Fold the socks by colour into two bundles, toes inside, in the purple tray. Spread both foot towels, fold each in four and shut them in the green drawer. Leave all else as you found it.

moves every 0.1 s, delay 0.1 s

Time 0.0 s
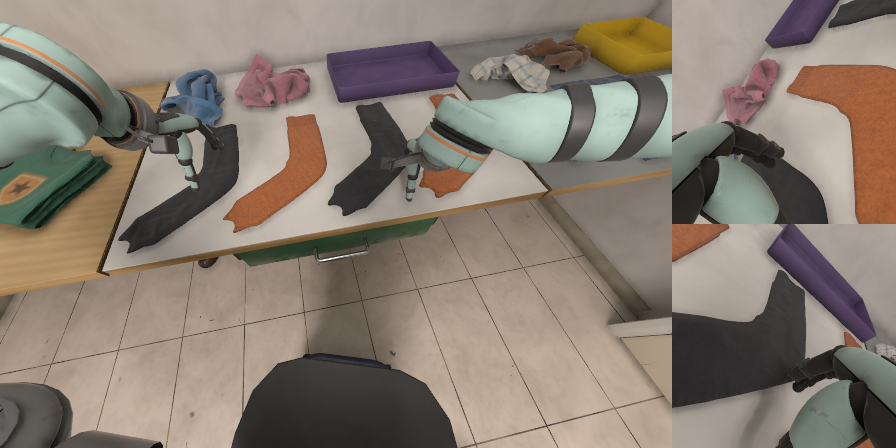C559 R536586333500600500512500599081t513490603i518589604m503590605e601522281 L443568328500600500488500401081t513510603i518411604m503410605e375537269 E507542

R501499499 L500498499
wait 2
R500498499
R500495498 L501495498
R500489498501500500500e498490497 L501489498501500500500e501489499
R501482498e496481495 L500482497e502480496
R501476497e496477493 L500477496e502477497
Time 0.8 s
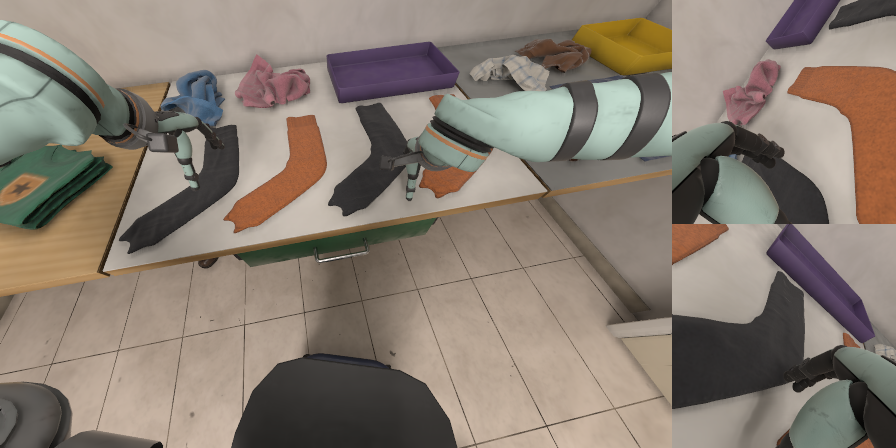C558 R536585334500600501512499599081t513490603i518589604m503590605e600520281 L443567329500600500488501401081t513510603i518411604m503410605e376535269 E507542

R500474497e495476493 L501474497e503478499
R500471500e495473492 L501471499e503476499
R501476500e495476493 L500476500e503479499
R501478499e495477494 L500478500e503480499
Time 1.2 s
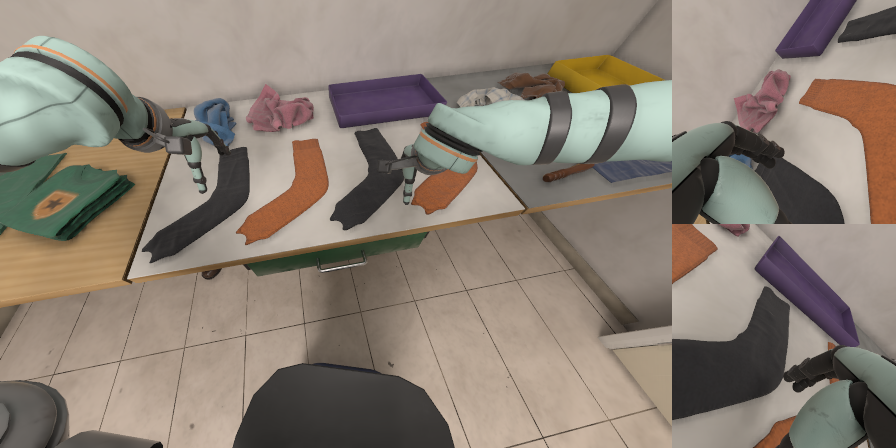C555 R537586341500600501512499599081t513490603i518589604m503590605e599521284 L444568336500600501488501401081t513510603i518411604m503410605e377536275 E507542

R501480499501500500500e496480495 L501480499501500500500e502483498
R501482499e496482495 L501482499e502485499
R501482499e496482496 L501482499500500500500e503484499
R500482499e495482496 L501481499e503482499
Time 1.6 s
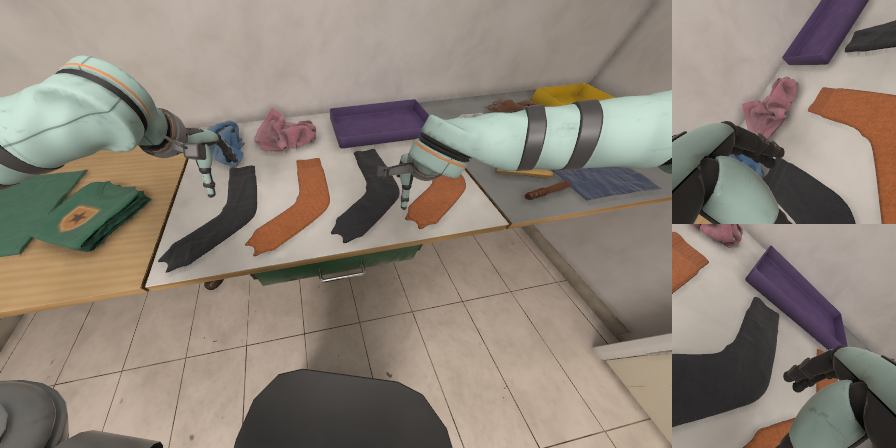C552 R538588347500600501512499599081t513490603i518589604m503590605e598522287 L445571341500600501488501401081t513510603i518411604m503410605e379538279 E507542

R500479499e495479495 L501478499e503480499
R501478499e495478495 L500478499e503480499
R501481499e495480496 L500480499e503482499
R501481499499500500500e495480496 L501480500e503481499
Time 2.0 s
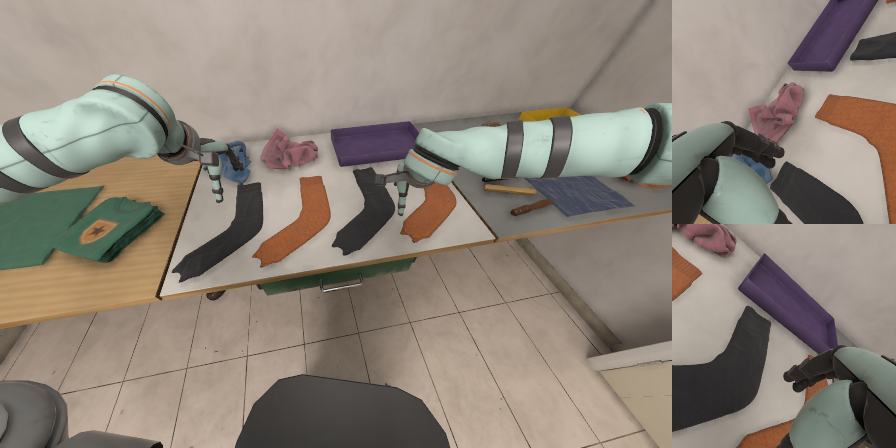C550 R539591353500600501512499599081t513490603i518589604m503590605e597523291 L446573347500600501488501401081t513510603i518411604m503410605e380540284 E507542

R501479500e495479496 L501479500500500500500e504480500
R501482500e495480497 L501482499e504480500
R501488499e495484498 L501487499e503484500
Re496492500 L501494500500500500500e502492501
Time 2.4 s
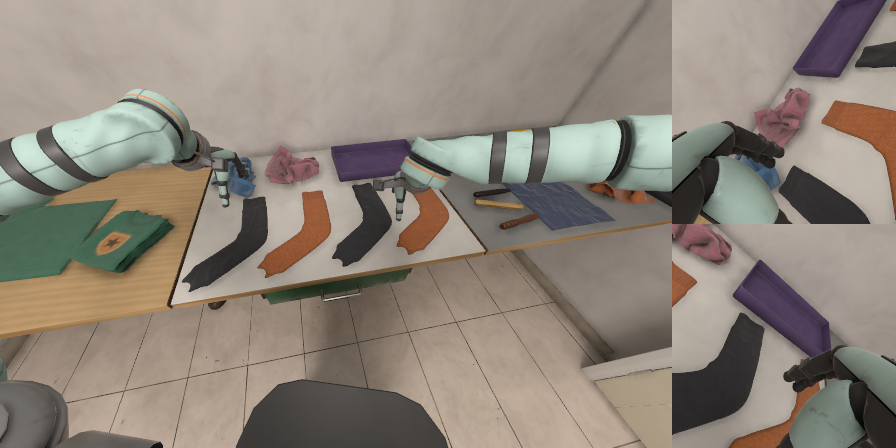C548 R540594358500600500512500599081t513490603i518589604m503590605e595525294 L446576352500600500488500401081t513510603i518411604m503410605e382541287 E507542

hold
hold
L500497499
hold
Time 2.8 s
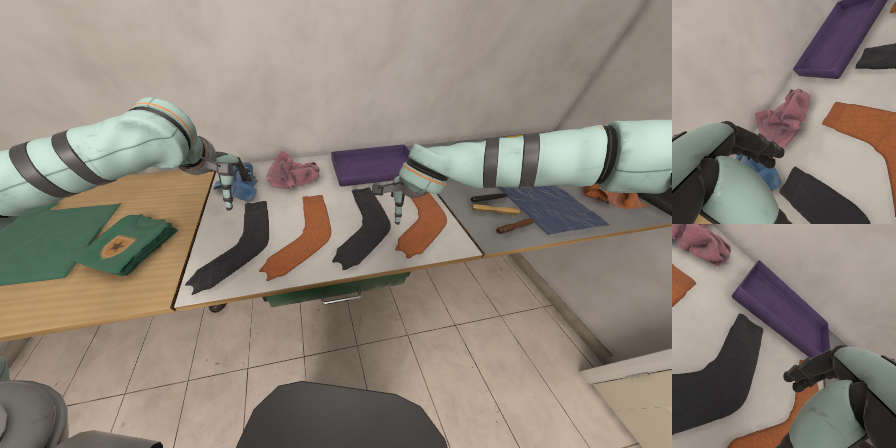C547 R540595358500600500512500599081t513490603i518589604m503590605e595525294 L447577353500600500488500401081t513510603i518411604m503410605e382542288 E507542

R500497498
hold
B501501501
B506506508
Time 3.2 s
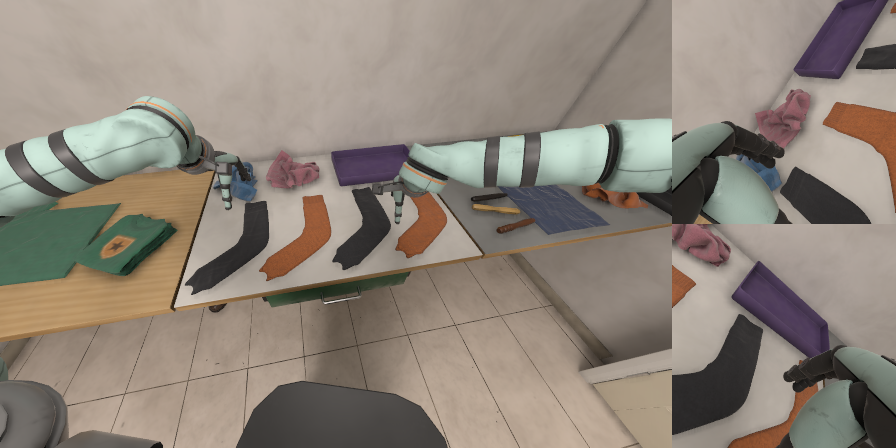C547 R540595358500600500512500599081t513490603i518589604m503590605e595525295 L446577353500600500488500401081t513510603i518411604m503410605e382542288 E507542

B514516519
R498499502499500500500 L498500502499500500500 B523525531
B530533541
B536540548
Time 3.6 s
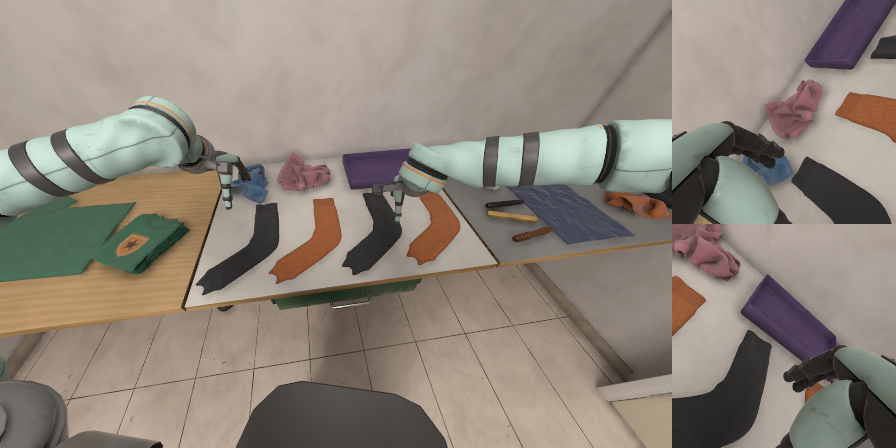C547 R539594359499600500512500599081t513490603i518589604m503590605e589526301 L446576354499600500488500401081t513510603i518411604m503410605e377542290 E507542

L496500501 B539544553
B540546555
B539545554
B537542551
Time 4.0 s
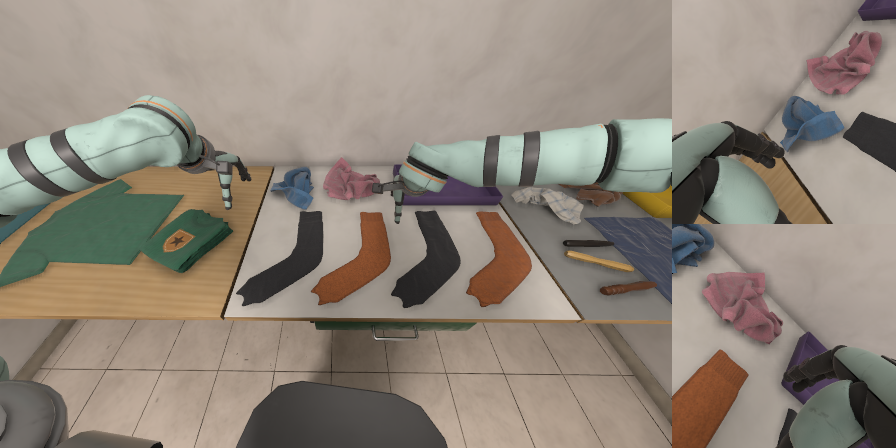C548 R540595358500600499512501599081t513490603i518589604m503590605e592525297 L446577353500600499488499401081t513510603i518411604m503410605e379542287 E507542

B532537545
B526529535
B519520525
B510511514
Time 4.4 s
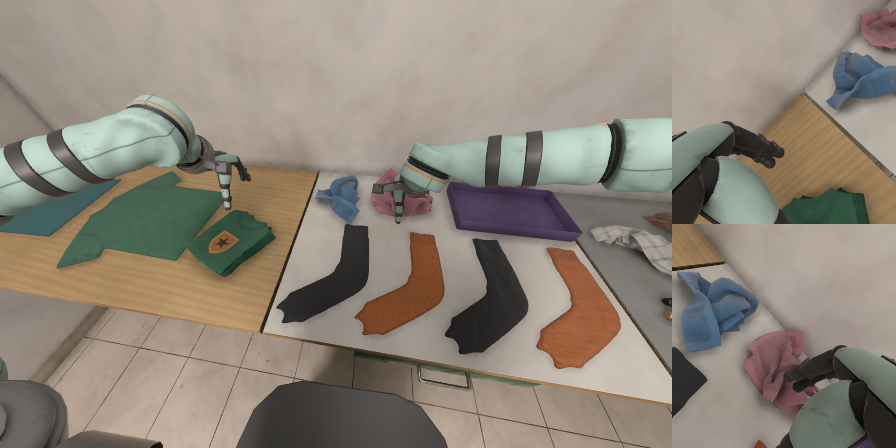C548 R540595357501600499512501599081t513490603i518589604m503590605e596525294 L447577352501600499488499401081t513510603i518411604m503410605e383542286 E507542

hold
R504497495
hold
hold
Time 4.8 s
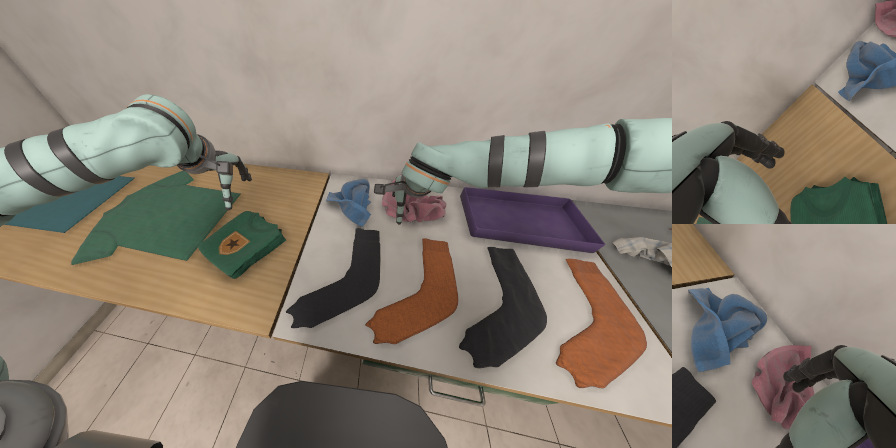C547 R540594358500600500512500599081t513490603i518589604m503590605e595525294 L447576352500600500488500401081t513510603i518411604m503410605e382542288 E507542

hold
hold
hold
hold
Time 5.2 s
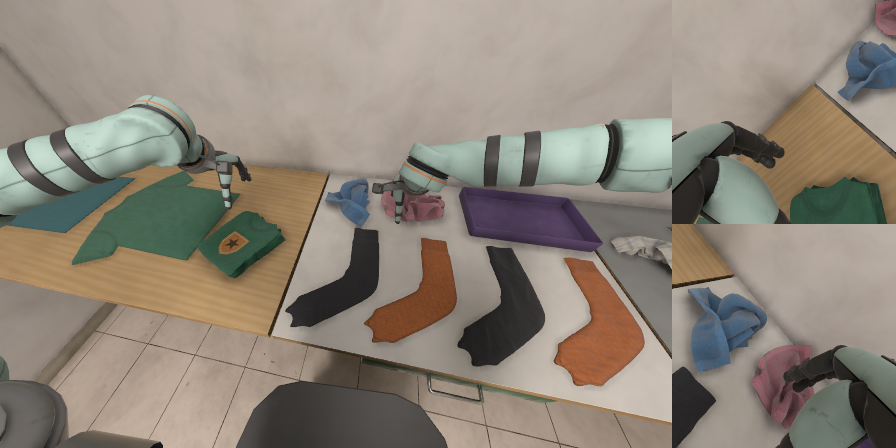C547 R540595358500600499512500599081t513490603i518589604m503590605e596525294 L446577353500600499488499401081t513510603i518411604m503410605e382542287 E507542

hold
hold
E491505
E468518
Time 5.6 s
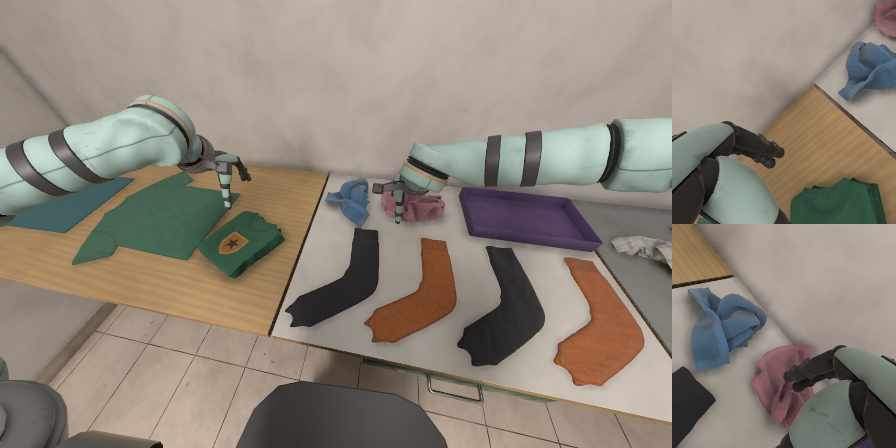C547 R539594358500600500512500599081t513490603i518589604m503590605e595525295 L446576353500600500488500401081t513510603i518411604m503410605e382542288 E507542

E440535
E423545
E426543
E450529
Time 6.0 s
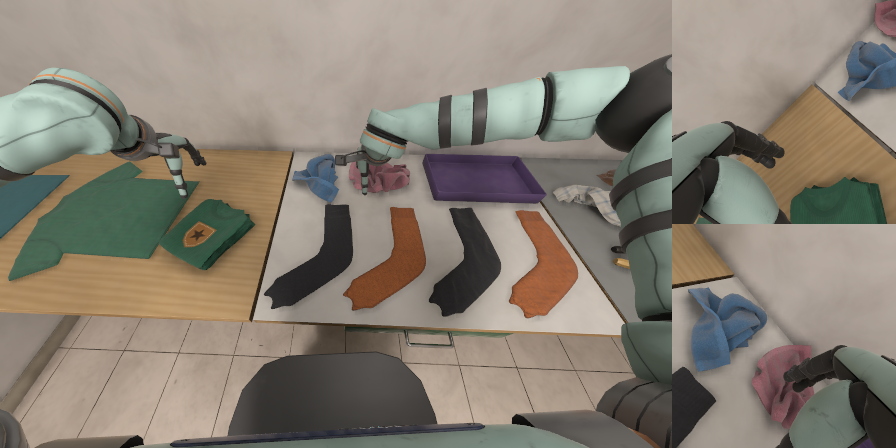C556 R508592366500600500488500599081t513490603i518589604m503590605e577523317 L419574338500600500512500401081t513510603i518411604m503410605e372540259 E492551

hold
hold
hold
hold
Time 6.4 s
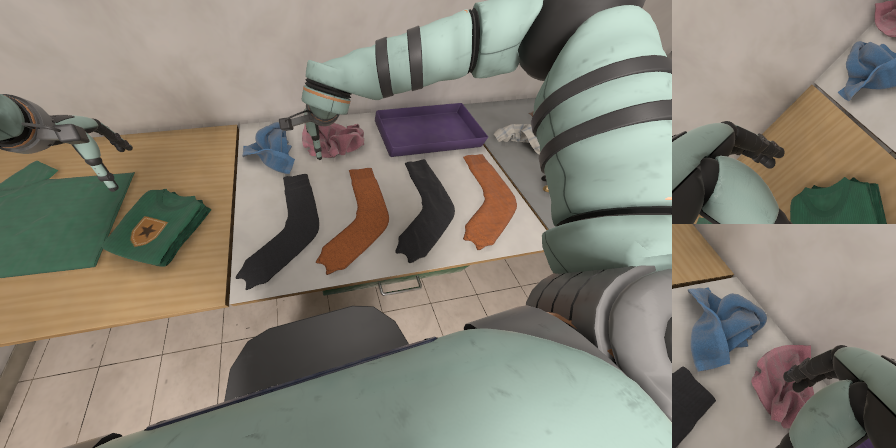C560 R491591367500600500475500597081t513490603i518589604m503590605e566522328 L406573328500600500525500403081t513510603i518411604m503410605e370539244 E485555

hold
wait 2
R500500498499501501500
R497502496496502504500
R493505492493503508500e499504502
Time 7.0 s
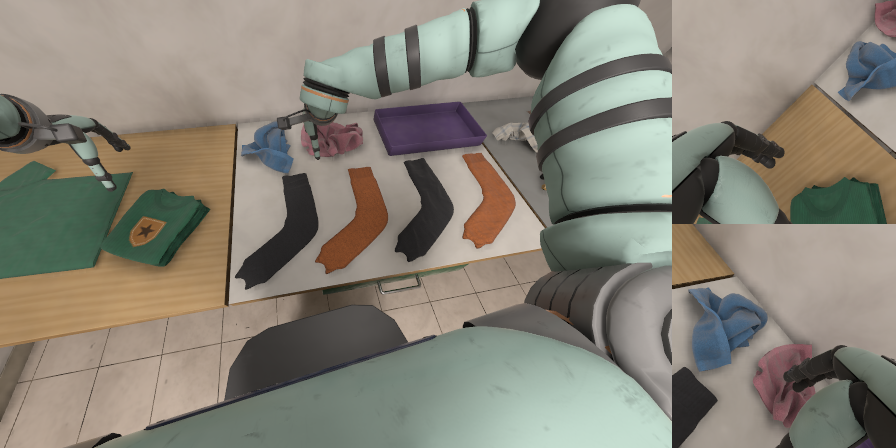C560 R490592366498600497477502597081t513490603i518589604m503590605e566523328 L406573328500600500525500403081t513510603i518411604m503410605e370539244 E485555

R489507489489506512500e499503501
R484508486484509516500e497506502
R480508483480511520500e498507502
R476506482476515523500e499509502
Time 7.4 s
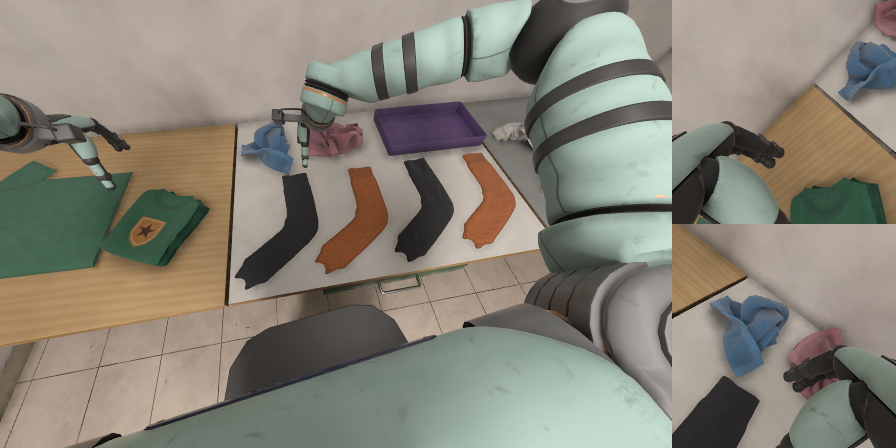C560 R482596360473593476486521597081t513490603i518589604m503590605e565525329 L406573328500600500525500403081t513510603i518411604m503410605e370539244 E485555

R472502483473520527500e498513503
R468496486469524530500e499515503
R468490492465528533500e499516503
R469483502462533536500e498516503
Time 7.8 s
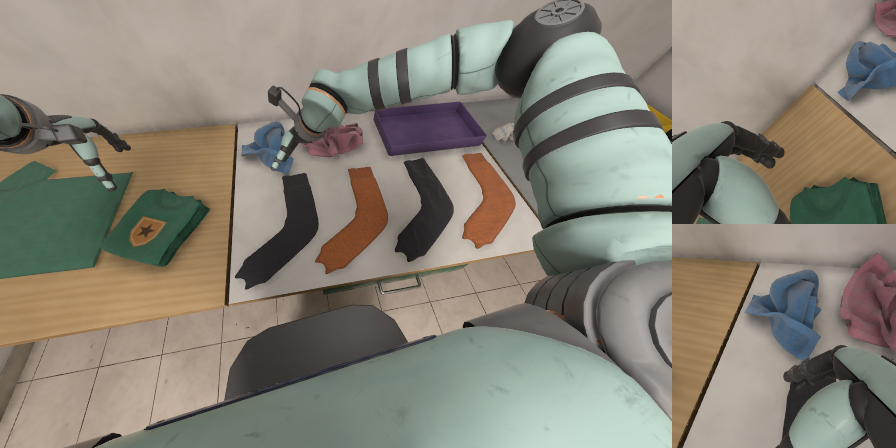C560 R466594354426554460501560580081t513490603i518589604m503590605e565530330 L406573328500600500525500403081t513510603i518411604m503410605e370539244 E485555

R472478514459537537500e498519503
R476473525455541539500e498519502
R479466533450544542500
R481460535443545546500
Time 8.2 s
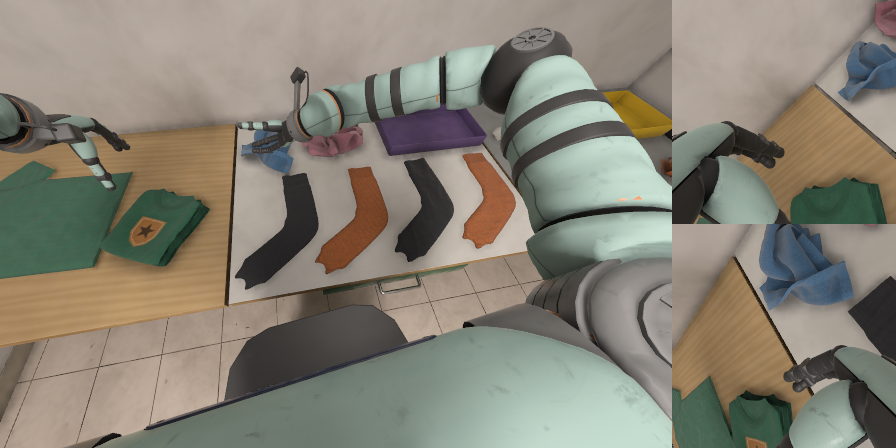C560 R453580366402483505485596525081t513490603i518589604m503590605e563537331 L406573328500600500525500403081t513510603i518411604m503410605e370539244 E485555

R485460534436543550500
R492466533432540552500e486523501
R499479530431537552500e484520500
R505493525433535551500e484521499
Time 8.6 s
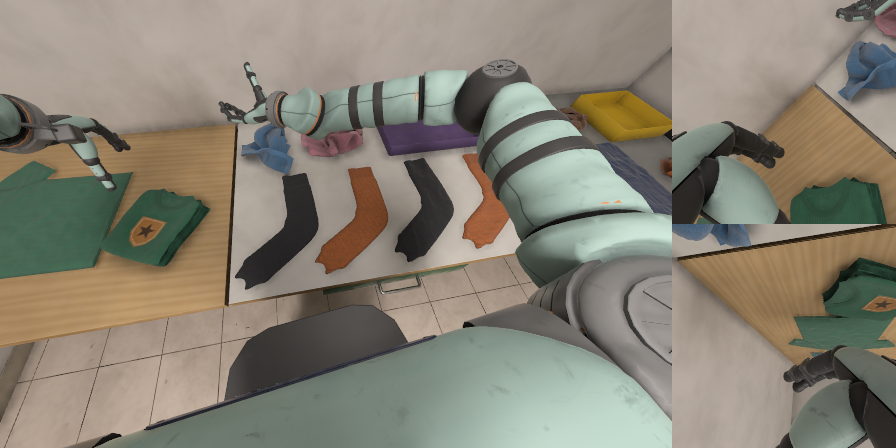C560 R451566383455473585418550472081t513490603i518589604m503590605e557545331 L406573328500600500525500403081t513510603i518411604m503410605e370539244 E485555

R511507520435535550500e485521498
R517520515438536547500e487520497
R522529510442537543500e489519497
R526535505447538537500e492516497
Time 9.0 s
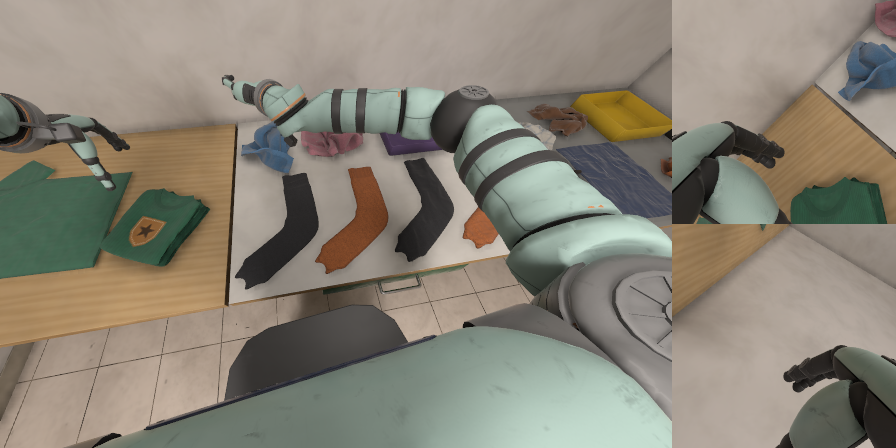C560 R459577391501548588406470518081t513490603i518589604m503590605e552554330 L406573328500600500525500403081t513510603i518411604m503410605e370539244 E485555

R527538499453538530500e493514497
R525536493459536524500e494512497
R522532488465533519500e495511497
R518527485470529514500e495510497
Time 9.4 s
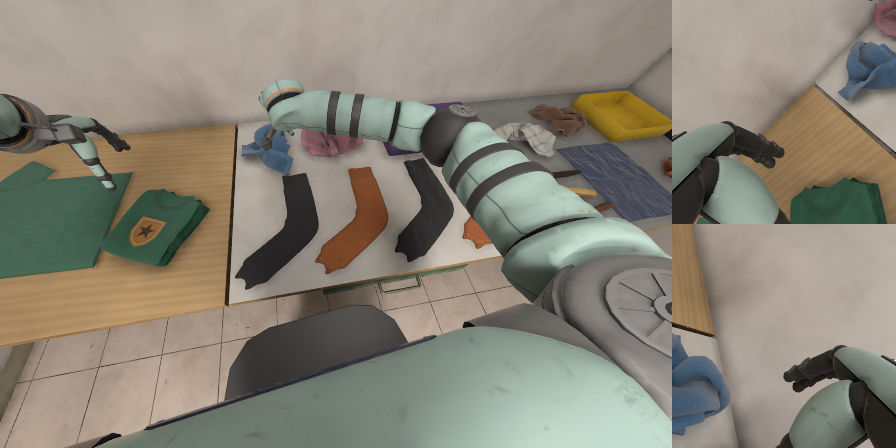C560 R470595387508593537448472581081t513490603i518589604m503590605e550560329 L406573328500600500525500403081t513510603i518411604m503410605e370539244 E485555

R514521484475525511500e495507498
R511516485480520508500e496505498
R508511488485515505500
R506506491490510503500
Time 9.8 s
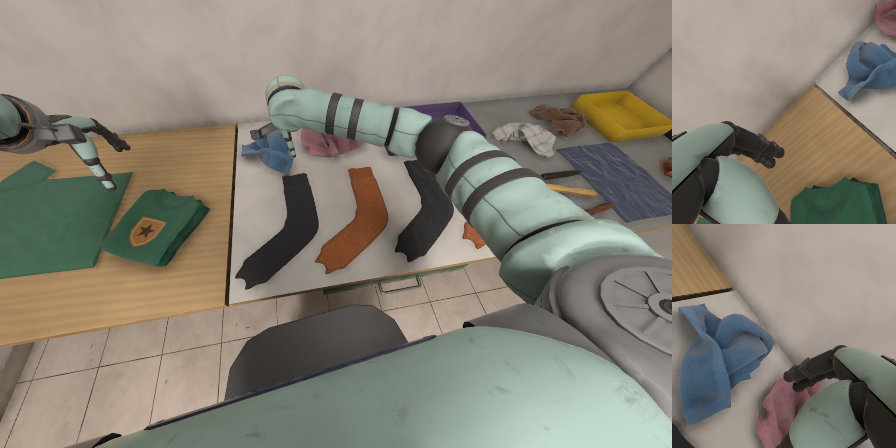C560 R474604380501600505479496598081t513490603i518589604m503590605e549562328 L406573328500600500525500403081t513510603i518411604m503410605e370539244 E485555

R504503494495505501500
hold
hold
hold
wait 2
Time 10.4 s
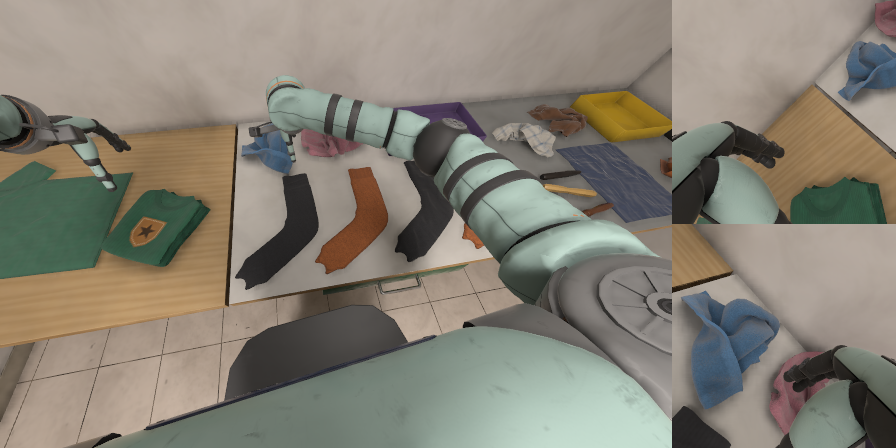C560 R475605379501600500483500599081t513490603i518589604m503590605e549563328 L406574328500600500525500403081t513510603i518411604m503410605e370539244 E485555

R502497499
hold
R502497499
hold
hold
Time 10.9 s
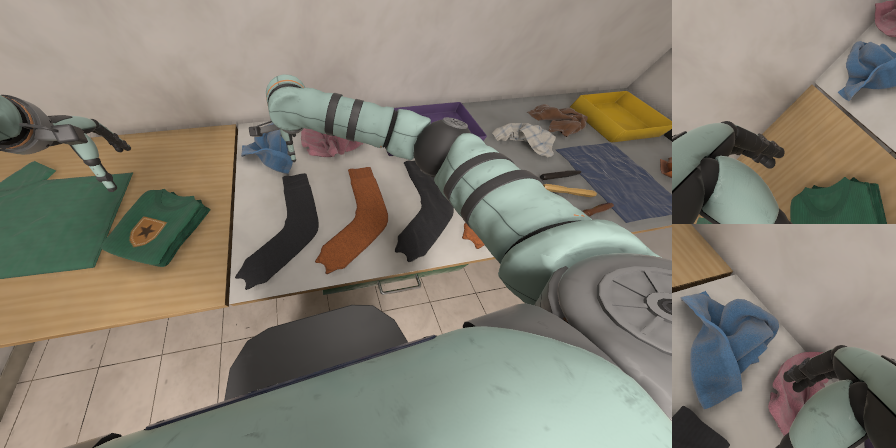C560 R475605379501600500483500599081t513490603i518589604m503590605e549563328 L406574328500600500525500403081t513510603i518411604m503410605e370539244 E485555

R501501499t500502501i500498501m500497500 L509505495500505500500t500498501i500502501m500503500
R501504499t500508501i500492501m500492500 L516511491500509500500t500492501i500508501m500508500
R502506499t500511501i500489501m500488500 L520514489500512500500t500489501i500511501m500512500
R502506499t500512500i500488500m500488500 L523515489500513500500t500488500i500512500m500512500
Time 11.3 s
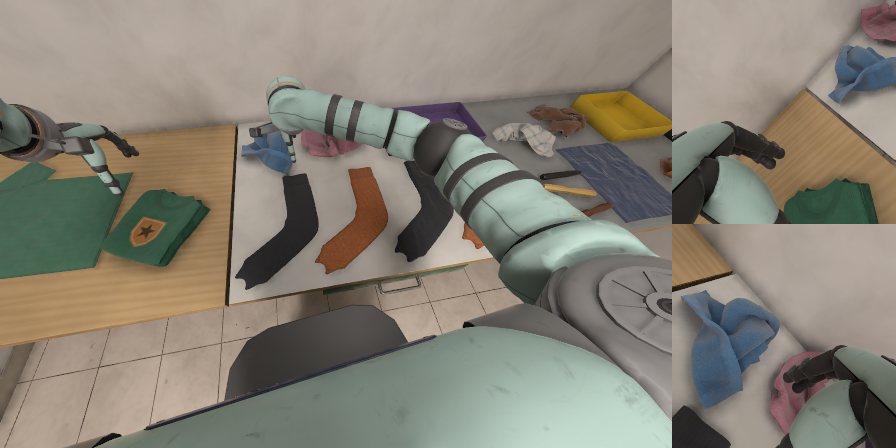C560 R475606379501600500483500599077t513494604i518584606m503585605e549564328 L410577326500600500516500401077t513506604i518416606m504415605e370541243 E485555

R501506499t500512500i500489500m500488500 L525516488500514500500t500488500i500511500m500512500
R501506499t500512500i500489500m500488500 L526517487500516500500t500488500i500511500m500512500
R501507499t500511500i500493500m500496500 L528519486500517500500t500489500i500507500m500504500
R501508499t500502500i500499500m500499500 L529520485500517500500t500498500i500501500m500501500
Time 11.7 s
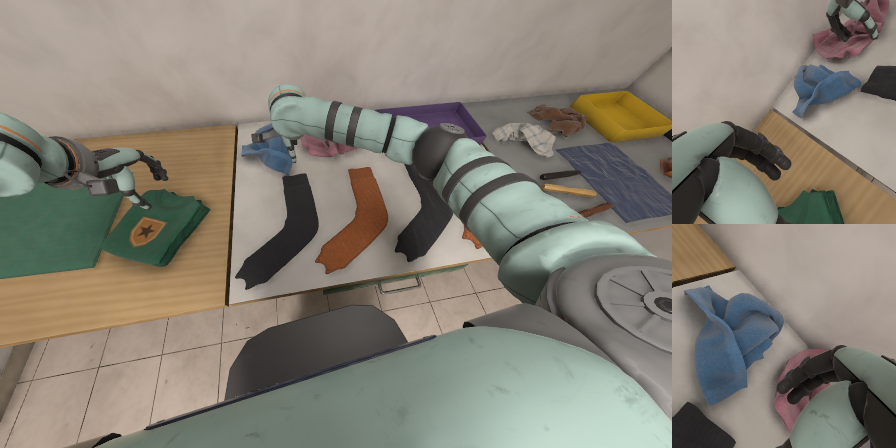C560 R475610379501600500483500599049t513508605i518570606m503570605e549566327 L421585321500600500493500400049t513492605i518430606m504430605e369546242 E485555

R501509499t500502500i500498500m500499500 L528521485500517500500t500498500i500502500m500501500
R501509499t501516498i500488499m500492499 L528522485500516500500t501484498i500512499m500508499
R501508499t500501500i500498500m500498500 L528522486500516500500t500499500i500502500m500502500
R501509499t500507499i500495499m500497499 L527522486500516499500t500492499i500506499m500504499
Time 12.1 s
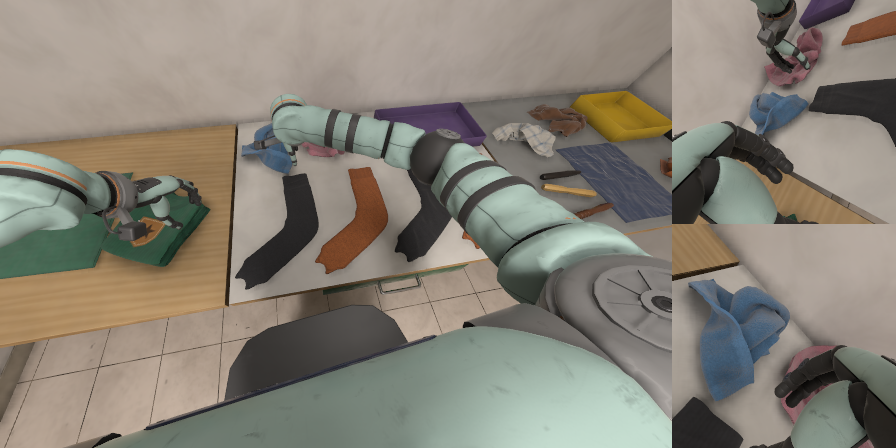C560 R475614379501600500483500599035t513517604i518563605m504566605e548568327 L433596314499600500468500405034t513483604i518437605m504434605e370554243 E485555

R501510500t499493500i500505500m500501500 L525524487499515499500t499507500i500495500m500499500
R501511500 L523525488499513500500
R501511499 L521524489500512500500
R501511499 L519525490500510500500
